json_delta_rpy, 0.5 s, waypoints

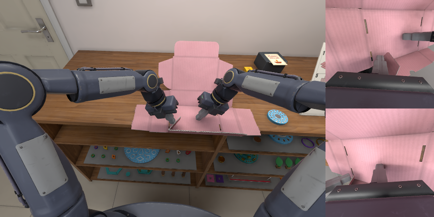R 491 -122 16, 0 41 -91, 2 -91 -41, 0. L 447 -6 38, 2 -44 -90, -18 -89 43, 0. Base. Camera 51 5 548, 67 5 -74, 7 -100 0

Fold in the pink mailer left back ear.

{"right": {"position": {"x": -1.4, "y": 0.1, "z": -7.6}, "rotation": {"roll": -0.3, "pitch": 0.4, "yaw": 0.1}}, "left": {"position": {"x": 31.2, "y": 79.9, "z": 16.2}, "rotation": {"roll": -10.5, "pitch": -1.5, "yaw": 0.3}}, "base": {"forward": -0.1, "left": -0.1, "turn_left": 0.0}}
